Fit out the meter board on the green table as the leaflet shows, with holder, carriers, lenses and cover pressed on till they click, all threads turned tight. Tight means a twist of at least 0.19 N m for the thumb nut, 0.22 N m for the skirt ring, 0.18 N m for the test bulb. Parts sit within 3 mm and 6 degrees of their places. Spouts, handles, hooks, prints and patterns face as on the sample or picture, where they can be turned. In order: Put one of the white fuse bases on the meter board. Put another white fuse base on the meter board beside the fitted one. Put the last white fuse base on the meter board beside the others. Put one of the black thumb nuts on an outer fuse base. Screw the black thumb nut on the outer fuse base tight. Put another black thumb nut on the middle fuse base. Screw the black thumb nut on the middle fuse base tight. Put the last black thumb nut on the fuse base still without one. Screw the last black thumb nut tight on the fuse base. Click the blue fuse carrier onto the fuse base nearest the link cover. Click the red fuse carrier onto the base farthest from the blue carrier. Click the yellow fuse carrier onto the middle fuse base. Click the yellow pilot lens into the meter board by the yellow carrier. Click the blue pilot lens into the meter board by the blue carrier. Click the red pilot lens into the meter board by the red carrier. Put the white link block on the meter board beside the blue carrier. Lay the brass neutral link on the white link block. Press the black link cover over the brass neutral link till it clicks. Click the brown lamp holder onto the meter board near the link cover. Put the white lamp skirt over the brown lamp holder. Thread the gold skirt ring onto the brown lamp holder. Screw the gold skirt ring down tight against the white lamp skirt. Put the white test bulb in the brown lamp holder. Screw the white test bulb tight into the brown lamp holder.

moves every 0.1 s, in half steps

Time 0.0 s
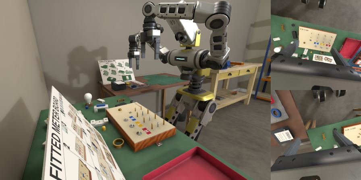C516 R497534515500600500546500411110e523466581 L518509426500600500547500411110e585466403

hold
hold
R499498504
R494496509499504502500
R492494516499506502500
R489492523499508502500e515500517
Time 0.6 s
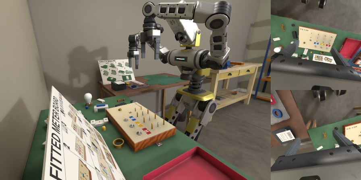C516 R495533518499600500544500410110e524467583 L518509426500600500547500411110e585466403

R486490529499508504500e520498521
R487488533499510504500e521502523
R486488540499512504500e523506529
R484488545499514504500e525508534
R485488548498516506500e526510536
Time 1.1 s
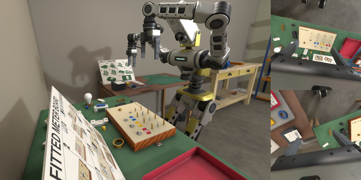C516 R491530528495600498534500406110e530468590 L518509426500600500547500411110e585466403

R488488551496518505500e530514538
R489490554495516502500e531520540
R491494556496516500500e529526540
R493498555494516500500e529530542
R496502552492516499500e529534542
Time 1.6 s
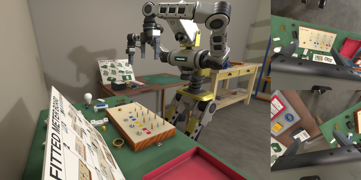C516 R489528543493600493519494402110e538474601 L518509426500600500547500411110e585467403

R500506549492514499500e527538541
R501512546490514498500
R503516540491512496500
R505520532490508494500e512550529
R506522524490506494500e505556526
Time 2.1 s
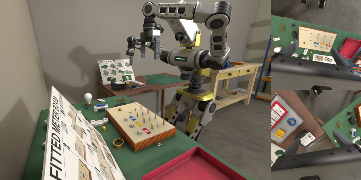C516 R490532553496599484508484402110e544486611 L518509426500600500547500411110e585466402

R505526515490504494500e500558522
R506528507490500494500e495560517
R505528498491496494500e489560513
R504526491492494493500e481554505
R504524484494492493500e475548499
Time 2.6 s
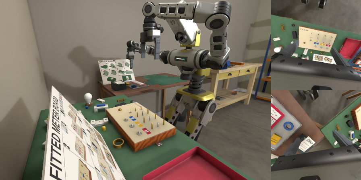C516 R491539553502597475509475404110e542501615 L518509426500600500547500412110e585466402

R504522480496490494500e472544495
R501520475497488497500e467540491
R503516471499486497500e466534489
R501512470501484498500e463526485
R501508470504484500500e462520481
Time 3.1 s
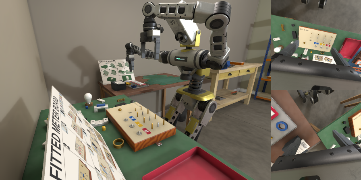C516 R492544546508596475520473406110e533511613 L518509426500600500547500412110e585467403

R498506471506484502500e461516478
R498502471506484502500e463510479
R497498475507484503500e466500478 Le501498498
R496496477509486504500e468496477
R495494479512486507500e468490477 Le500502500
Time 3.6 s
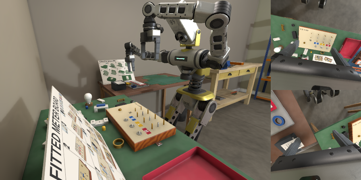C516 R491544539509598483534481408110e524513607 L518509426500600500547500411110e585466402

R497492481512486507500e475486477
R496492488510488506500e480486481
R496492490510490506500e481484482
R495490491510492506500e484484485
R496490494510494506500e485482483
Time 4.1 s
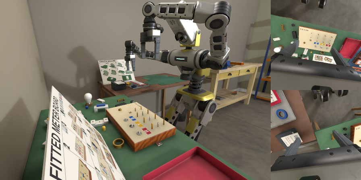C516 R490541536504600493543492410110e518509602 L518509426500600500547500411110e585467403

R497492497509496506500e490482487
R497492497507496505500
R497492497505496504500
R496494499506498502500
R497496501504498501500
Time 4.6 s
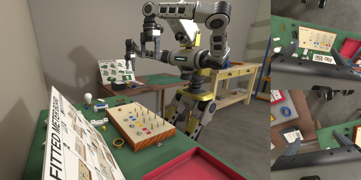C516 R489540536501600500546500411110e516506599 L518509426500600500547500411110e585466402

hold
R500500500
hold
hold
R501490487500496500500 L500484500
R498486473500490500500 L500464500
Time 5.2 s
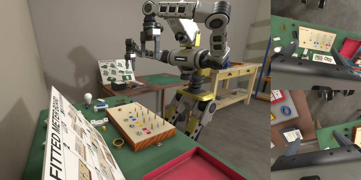C516 R489538534500600500548500413110e515505598 L518507426500600500547500412110e585466403

R497508449500482500500e473482466 L500440500
R497538432500478500500e466488456 L500430500
R498544441499482502500e472494463 L500446500
R498532461499488502500 L500470500
R498516482500494500500 L500488500
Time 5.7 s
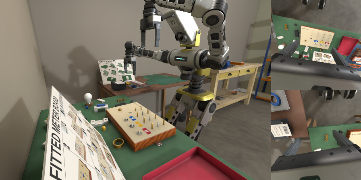C516 R488546521500600500561500421110e508503590 L518494426500600500547500411110e584463408

hold
hold
hold
hold
B501500500
B507500497
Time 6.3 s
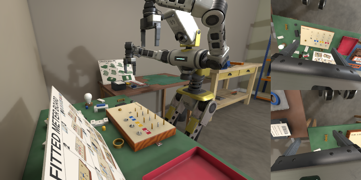C516 R488546521500600500561500421110e508503589 L518494426500600500546500411110e584463408

B519500491
B533500485
B546499479
L496502500 B555498475
B561498472
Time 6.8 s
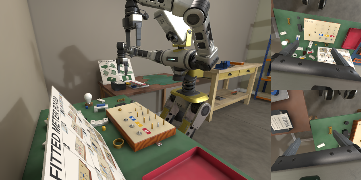C516 R470546520500600500555500417110e496503587 L493494423500600500540500408110e561463401

B563499471
R500500500 B563499471
B559498473
B552498476
B542499481
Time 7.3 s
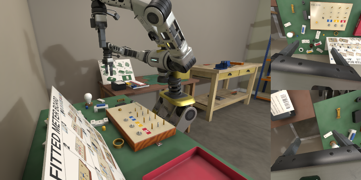C516 R444546520500600500547500412110e476503584 L457494422500600500531500405110e522463393

B530500486
R502498498 L504498499 B516500492
B504500500
B499500511
B498500524
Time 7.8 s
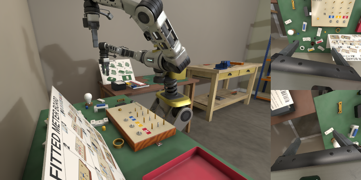C516 R439546518500600500547500412110e470503582 L452494420500600500531500405110e513463391

L499502496 B500500536
R498500498 B501500546
R500500498500498500500 B501500556
R501500498 B500500564
R501500498 L503500499 B500500571
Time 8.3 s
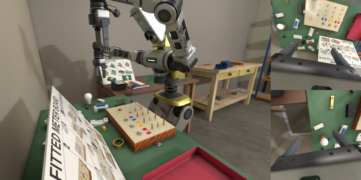C516 R433546495500600500564500423110e453503566 L466494401500600500549500413110e530463386

B500500576
B500500579
B500500579
R500500500 B500500578
B500500576
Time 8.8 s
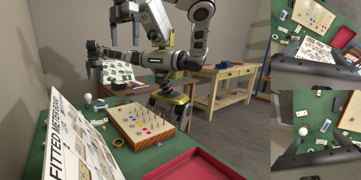C516 R434546461500600500583500444110e433503535 L492494380500600500572500431110e558463383

B500500571
B500500564
B500500555
B500500545
L498500501 B500500535
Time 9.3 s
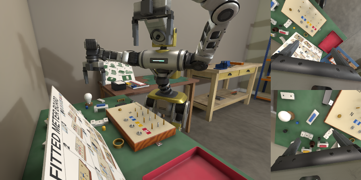C516 R441546437500600500593500463110e424503507 L515494371499600500585500447110e580463388

R500500503 B500500523
B500500511
R498500504 L497500502
R498500501
hold
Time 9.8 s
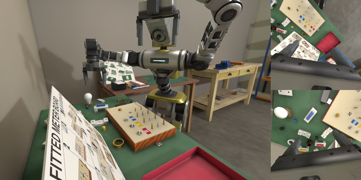C516 R442546434500600500594500466110e423503502 L517494370500600500586500450110e583463389

hold
R500484500500506500460
R502470496500514500460
R508466477500526500462
R514480458500534500500
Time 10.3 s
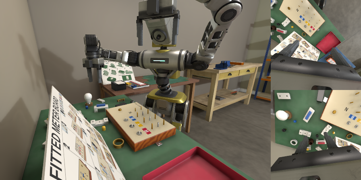C516 R443540431500600500588500453054e423501500 L518494370500600500586500450110e583463389

R515514447500536500500
R516550444500538500500
R516568448500538500500
R514572452500538500500
R512574456497536500500e505516459
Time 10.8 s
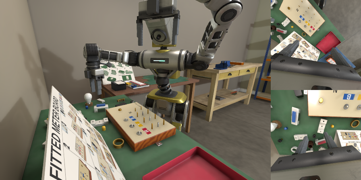C516 R447554417500600501567501426054e424503486 L518494370500600500586500450110e583463389

R513578461497536500500e504520465
R511578467500538500500e506522464
R509582471500538500500
R505582479498536501500
R503580488497534500500
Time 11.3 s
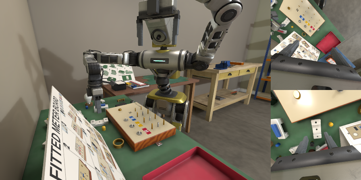C516 R449576410500600500539500408054e425509477 L518494370500600500586500450110e583463389

R502564493499524498500
R502546499500512500500
R500526500
R500510500
hold
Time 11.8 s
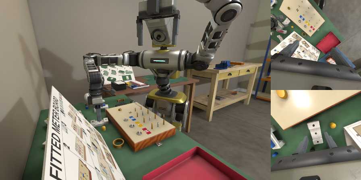C516 R450585409500600500531500405054e425514475 L518494370500600500586500450110e583463389

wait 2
R500510500
R502520499
R502530499
R500534500
R500530500
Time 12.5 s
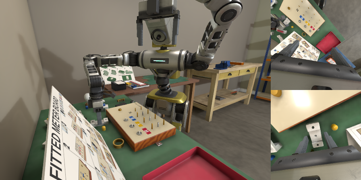C516 R450590409500600500531500405054e426517474 L518494370500600500586500450110e583463389

R500520500
R500510500
hold
hold
R500500500500500500460
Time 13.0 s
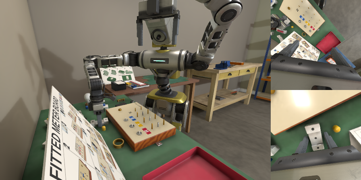C516 R450593409500600500531500405054e426518474 L518494370500600500586500450110e583463389

R500500500500500500460
R500500500500500500460
R500500500500500500490
R500500500500500500490
R500500500500500500490
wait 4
R500480500
R500458500498498501500
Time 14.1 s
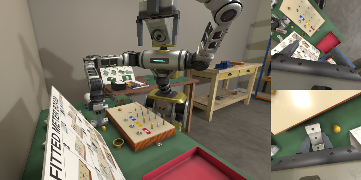C516 R450592409500600500531500405039e426517474 L518494370500600500586500450110e583463389

R503428498498494504500e499462506
R508408494498492507500
R525400487498492504500
R541408482500490500500
R566428479502490499500
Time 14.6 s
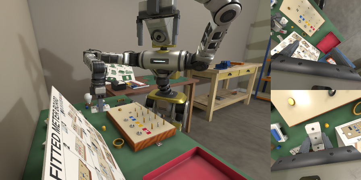C516 R455570407497600498538499407039e427507473 L518494370500600500586500450110e583463389

R584448476502492496500
R597468476504492495500
R602480480504492492500e535486437
R605488485504494492500e536488441
R607492486504494492500e542492439
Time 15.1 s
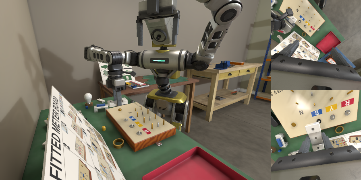C516 R480561401502600501544500410039e435502457 L517494370500600500586500450110e583462389

R606494489502494493500
R604496490501496494500
R604502493500496497500
R602512494500496500500
R586536496496496505500
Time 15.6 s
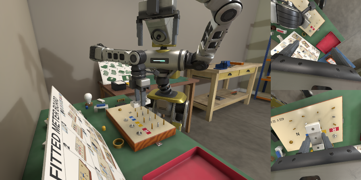C516 R508561399505600503548500412039e449502442 L518494370500600500586500450110e583463389

R565556497495498506500
R534558500495500506500
R512548499
R501528502
R498512501
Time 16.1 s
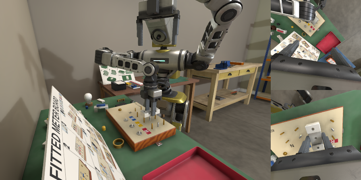C516 R517574398500600500548500413039e456507436 L518494370500600500586500450110e583463389

hold
hold
hold
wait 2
R499504498
R499510498500498503500
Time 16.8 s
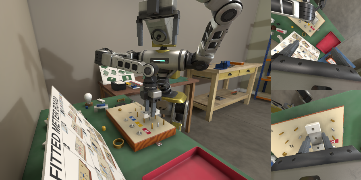C516 R516575398500600500548500413039e456508436 L518494370500600500586500450110e583463389

R499512498
R502512499
R501518502
R501524502
R500526500
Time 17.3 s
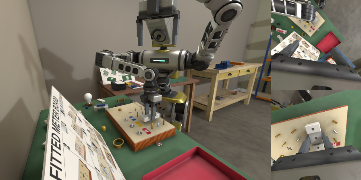C516 R516580398499600500549500413039e457510435 L518494370500600500586500450110e583463389

R500522500
R500516500
R500510500
R500506500
hold
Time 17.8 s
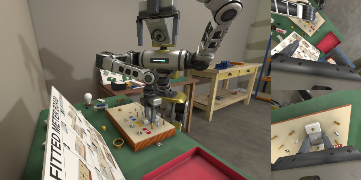C516 R516583398499600500549500413039e457512435 L518494370500600500586500450110e583463389

hold
R500502500500500500510
R500500500500500500509
hold
hold
hold
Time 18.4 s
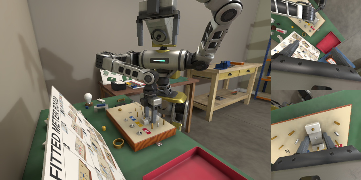C516 R516583398500600500549500413048e457512435 L518494370500600500586500450110e583463389

hold
hold
R500480500
R498458501500502500500e500468503
R494436502500510500500e490460510
R484424505500518500506e486456515
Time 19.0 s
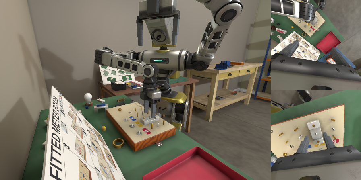C516 R515573398500600500545500411049e456507436 L518494370500600500586500450110e583463389

R455430513500526500500
R427444522500534500500
R407462529500538500500
R401478531500538500500
R399490532500538500500
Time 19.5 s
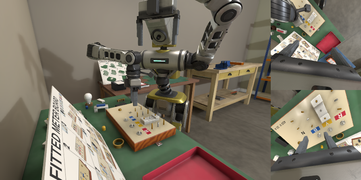C516 R494562405500600499515499401054e442500450 L518494370500600500586500450110e583463389

R397494531501538502500
R397498531501538502500
R397502531500538500500
R397504531500538500500e462504580
R397506531503538500500e468504578
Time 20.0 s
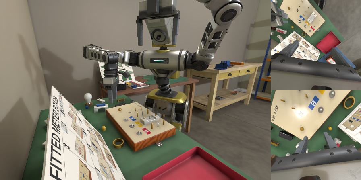C516 R467562414500600500480500402054e428501471 L517494370500600500586500450110e583463389

R398506530501538502500e475508573
R399510532500538500500e479512575
R399512532500538500500
R398514530501538502500
R400518529501538502500
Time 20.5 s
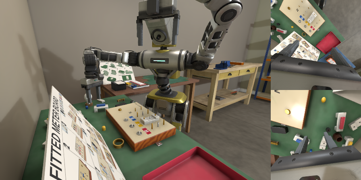C516 R440565422500600500447500415054e423504490 L518494370500600500586500450110e583463389

R401522531500538500500
R401528531500538500500
R405538530500538500500
R421556524501538502500
R439568518501536502500
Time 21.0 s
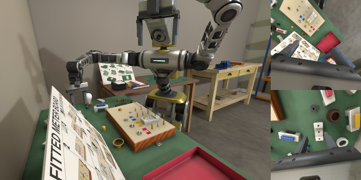C516 R416576429500600501421501439054e422510500 L518494370500600500586500450110e583463389

R464564509498524501500e500512503
R485550503498512501500
R498528501
R502512499
R502502499500500500500
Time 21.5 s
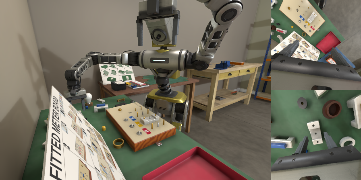C516 R413585430500600500416500446054e422512499 L518494370500600500586500450110e583462389

hold
hold
R502508499
R502518499
R502528499498502501500
R499532498
